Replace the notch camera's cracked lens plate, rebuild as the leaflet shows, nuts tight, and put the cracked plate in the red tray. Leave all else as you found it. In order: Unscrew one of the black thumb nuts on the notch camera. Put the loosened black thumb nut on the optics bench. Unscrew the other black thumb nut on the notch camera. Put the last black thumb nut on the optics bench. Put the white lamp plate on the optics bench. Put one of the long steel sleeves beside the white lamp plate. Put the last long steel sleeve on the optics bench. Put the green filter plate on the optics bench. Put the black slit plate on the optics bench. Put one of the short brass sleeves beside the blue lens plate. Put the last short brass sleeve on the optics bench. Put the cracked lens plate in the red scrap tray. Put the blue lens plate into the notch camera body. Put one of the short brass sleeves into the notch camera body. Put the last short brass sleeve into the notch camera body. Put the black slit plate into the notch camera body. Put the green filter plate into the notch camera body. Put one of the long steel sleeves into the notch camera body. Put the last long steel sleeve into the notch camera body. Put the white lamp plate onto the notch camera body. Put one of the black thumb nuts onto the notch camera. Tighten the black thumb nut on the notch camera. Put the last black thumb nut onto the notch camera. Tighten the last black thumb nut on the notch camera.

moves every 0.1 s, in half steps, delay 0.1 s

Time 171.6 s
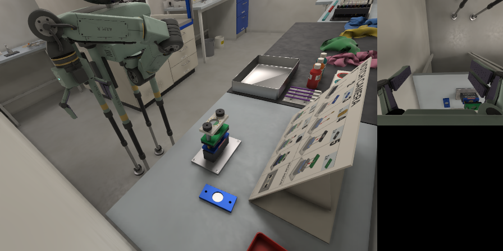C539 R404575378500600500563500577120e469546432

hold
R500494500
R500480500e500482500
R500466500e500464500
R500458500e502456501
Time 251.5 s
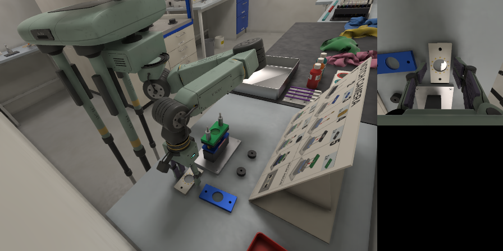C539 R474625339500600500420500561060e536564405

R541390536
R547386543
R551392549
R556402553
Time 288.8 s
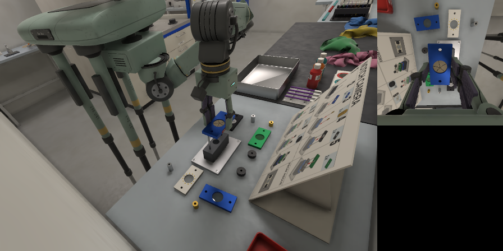C539 R503584348499600501421499561047e530545431

R521532379
R522542382496502498500
R521548385496504498500
R521550385
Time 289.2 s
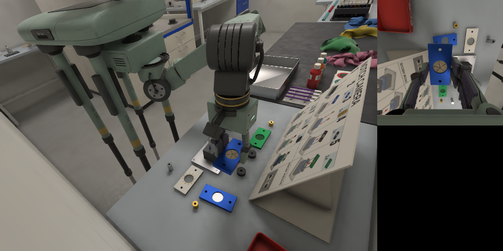C539 R508589323499600501422498563047e529547409

R520550387499502497500
R521552385499504497500
R521552385
R522552388
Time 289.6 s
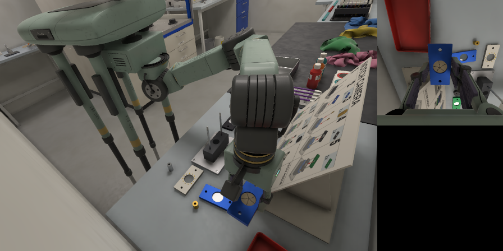C539 R512600299499600501424498565047e525553387

R520552394496502498500
R518550404
R512546427499502497500
R508540454499502497500
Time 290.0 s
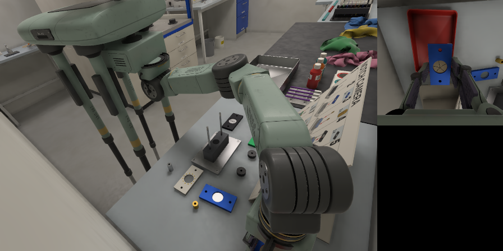C539 R516610277499600501425498566047e514562366

R505528478
R505516493
hold
R500504500
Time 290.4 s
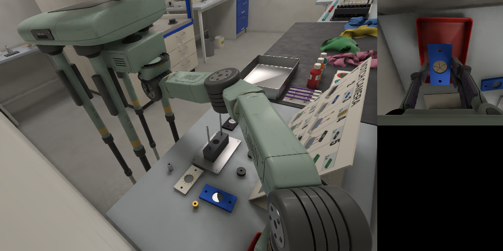C539 R518616271500600500425500566047e509567360

hold
hold
R497512501
R494526504
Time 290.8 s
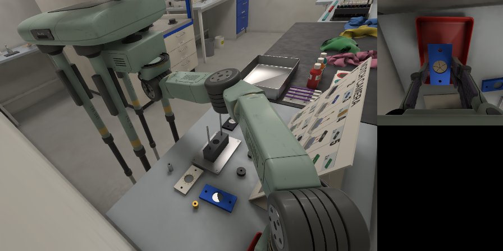C539 R518617271500600500425500566047e509567360

R494540504
R495542507
R497534503
R499520502
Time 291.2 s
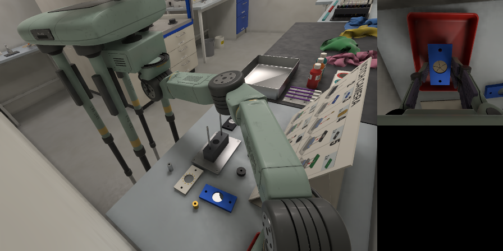C539 R517624271500600500425500566047e512570361

hold
hold
hold
hold
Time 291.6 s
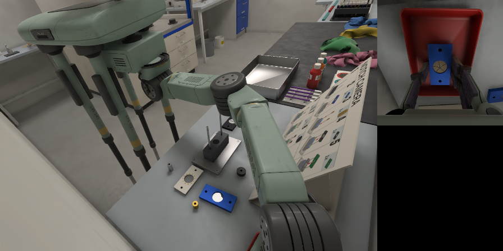C539 R516627272500600500425500566047e513571362

R500500500500500500513
hold
hold
hold
hold
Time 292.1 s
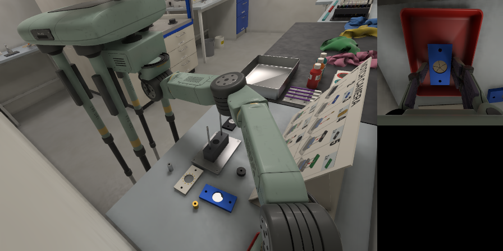C539 R516627272500600500425500566058e513571362

hold
R500494500
R500482500
R495460511500510500500
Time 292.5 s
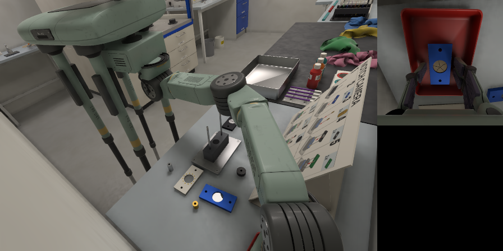C539 R516626272500600500425500566061e513571362

R485432533500528500500
R473434565500552500500
R461464594500576500500
R454494613500592500500
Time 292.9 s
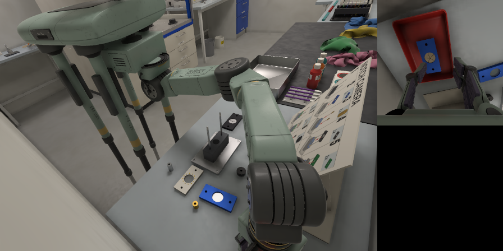C539 R511614284501600499453501588061e521563374

R449500620502598501500
R447500623504600502500
R450502618504596502500
R457510599503582503500
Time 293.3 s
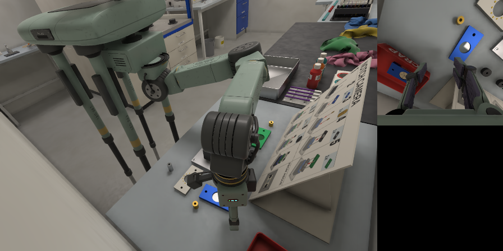C539 R501614306501600499514501599060e530562389

R470518572503560503500
R482522544504538502500
R491516518502516501500
R496510505
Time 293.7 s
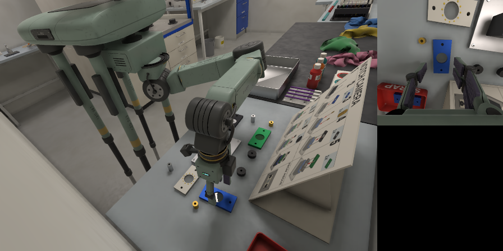C539 R496617320501600500551500586061e535565401

hold
hold
hold
R498506504
R499514508500502500500
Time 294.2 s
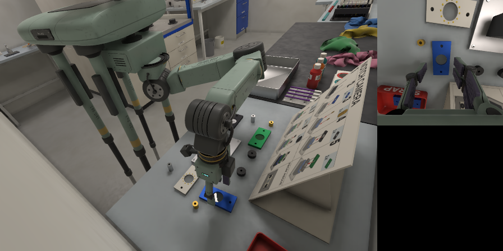C539 R496618320500600500551500586061e535566401

R500528506
R498540504
R500540500
R500532500
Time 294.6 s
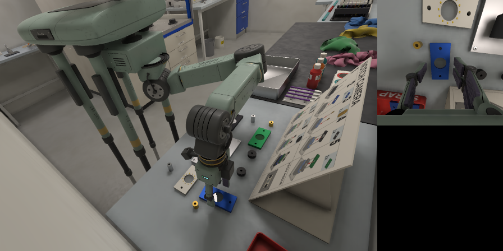C539 R495623321500600500552500586061e536569402

R500518500
hold
hold
R500498500500500500478
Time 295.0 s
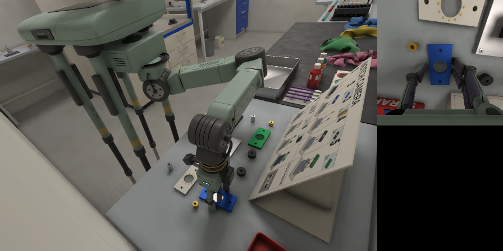C539 R495628321500600500552500586061e536571402

hold
hold
hold
hold
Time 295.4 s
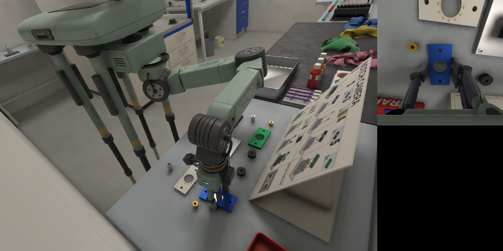C539 R495628321500600500552500586048e536571402

hold
hold
hold
hold
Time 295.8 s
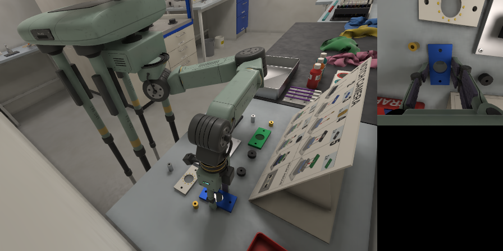C539 R495628321500600500552500586047e536571402

hold
R500488500
R501472503500498500500
R501440518500484500500
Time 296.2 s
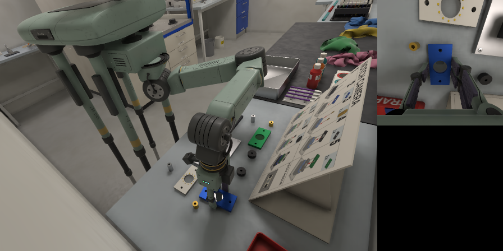C539 R495626321500600500552500586047e536570402

R503414534500466500500
R506398550500452500500
R507398557502446501500
R507398561502444501500
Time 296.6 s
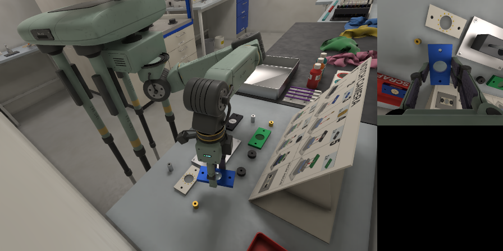C539 R496608329500600499527501596047e535561409

R507400563502440501500
R508408577502428501500
R510428586502416501500e487468585
R513456596500408500500e487482601
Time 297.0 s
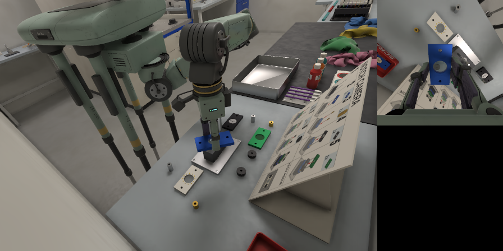C539 R498588344500600500478500598047e532548423

R513484596502408501500
R509506584502420501500e478492595
R507520563502440501500e495518565
R504522532501468503500e508528529
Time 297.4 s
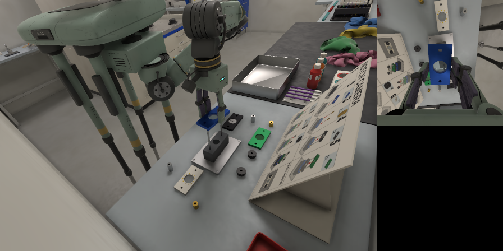C539 R499585363501600499427501568047e528545445

R502516512
hold
R500502500501500498500
hold
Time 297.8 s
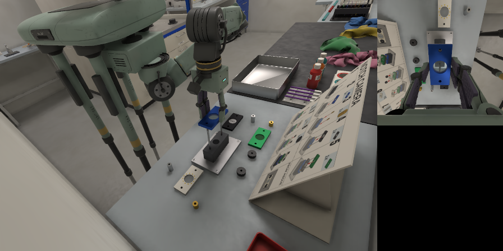C539 R500588365500600500420500561047e529548448

hold
hold
R500504500
R500508500
R500510500
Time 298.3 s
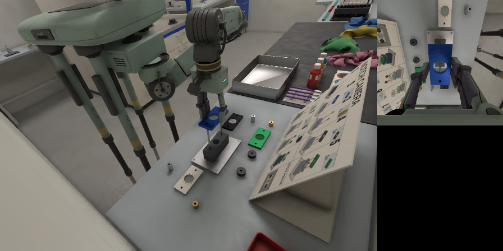C539 R500589365500600500420500561047e529548448

R500510500
R498512499
R498512499
R500510500
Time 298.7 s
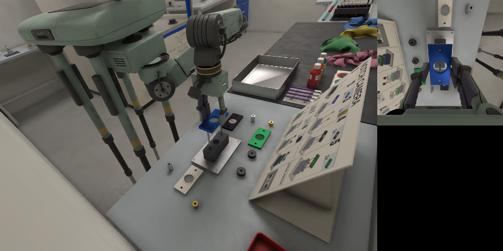C539 R500591365500600500420500561047e529549448

R500508500
R500506500
hold
hold
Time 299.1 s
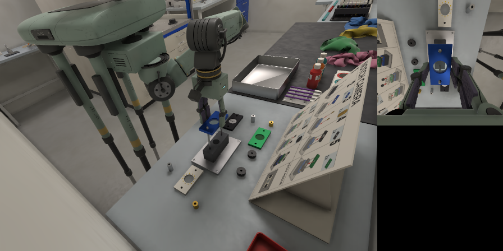C539 R500593365500600500420500561047e529550449

hold
R500518500
R500538500
R500558500
R500566500
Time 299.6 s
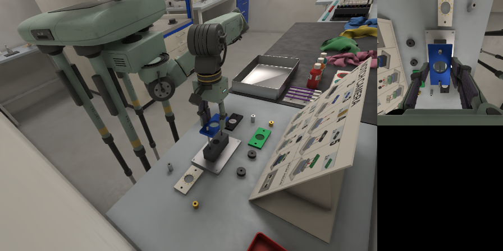C539 R500597365500600500420500561047e530551449

R500568500
R500560500
R500540500
R500520500
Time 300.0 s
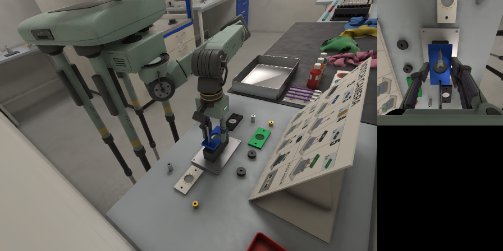C539 R500611365500600500420500561047e532557449

R500506500
hold
hold
R499500502499500502513
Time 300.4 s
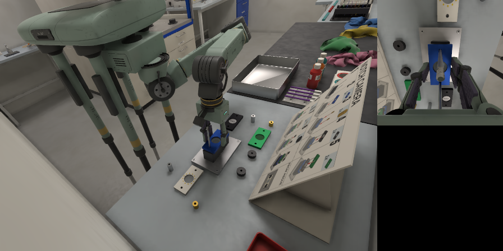C539 R500614365500600500420500561047e533558449

hold
R500500500
hold
hold
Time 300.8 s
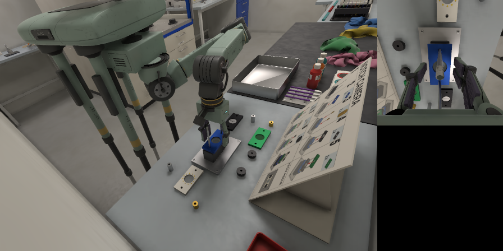C539 R500614365499600500420500561061e533559449

hold
R500494500
R500484500
R500454500501500498468
R502416501
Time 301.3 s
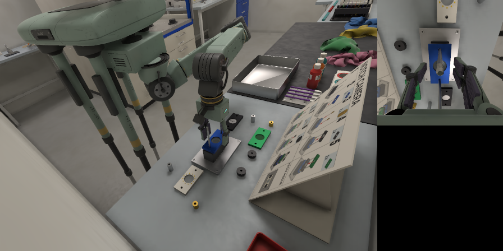C539 R500609365500600500420500561061e532556449

R496390490500500500500
R488382471
R476404443e491448427
R463448411e505474388
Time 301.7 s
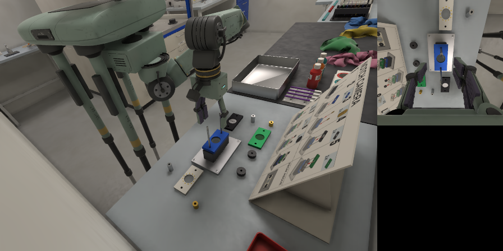C539 R498589361500600500420500560061e529549446

R454502395e513502369
R454546395e516530371
R458574401e510538385
R460586403e501534397
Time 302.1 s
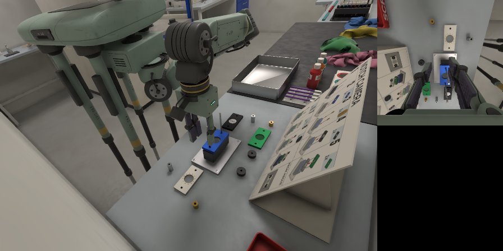C539 R489591340500600501420499561033e531547421

R460590408
R461590411
R468582426
R478568448
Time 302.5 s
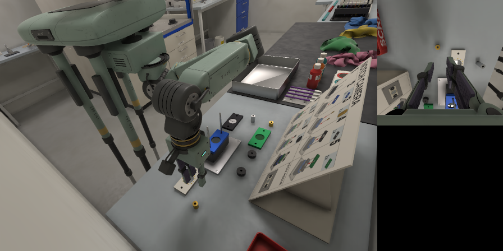C539 R481609321500600501420499560029e530554399

R489546474
R496526490
R499510497
R500504500
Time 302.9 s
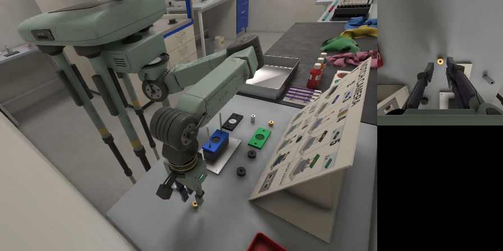C539 R479617316500600500420500560029e529558392

hold
hold
hold
R500518500
R500538500
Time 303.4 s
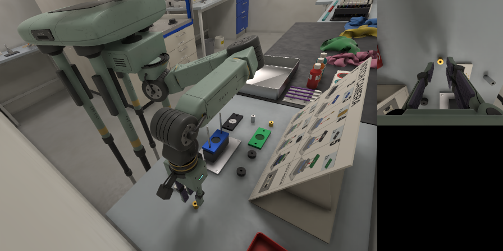C539 R479618316500600500420500560029e529558392

R500548500500502500500
R500544500
R498524499
R500510500
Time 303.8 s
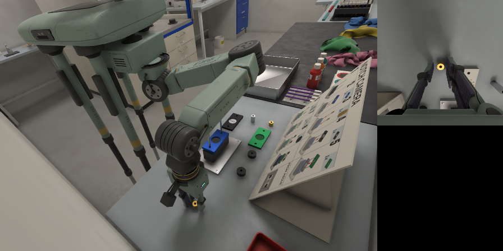C539 R479626316500600500421500561029e530562391

hold
R500500500500500500481
hold
hold
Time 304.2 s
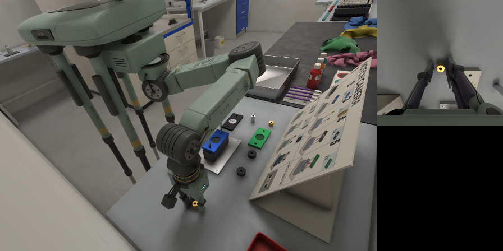C539 R479628316500600500421500561025e530563391

hold
hold
hold
R500500500500500500495
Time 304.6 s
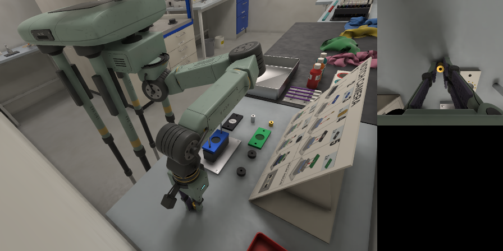C539 R479628316500600500421500561014e530563391

hold
hold
hold
hold
R500488500
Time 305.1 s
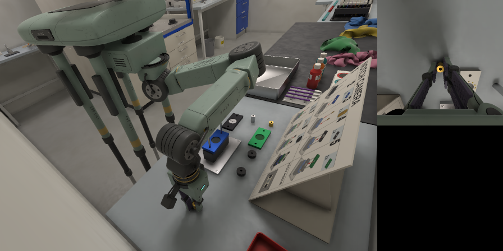C539 R479628316500600500421500561013e530563391

R502470505
R509438525
R519410549
R526396569
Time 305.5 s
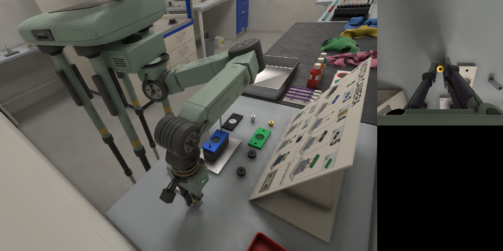C539 R480621318500600500421500561013e530559393

R528396579
R531394582502498501500
R532398585
R534412592
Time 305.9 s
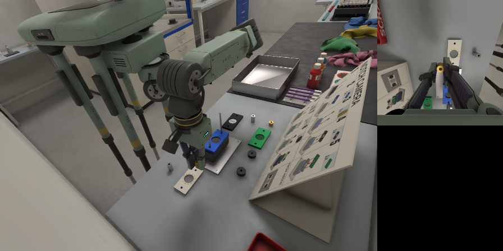C539 R486599334500600499421501561013e532550411

R535434594
R532472586
R525508566
R515522538
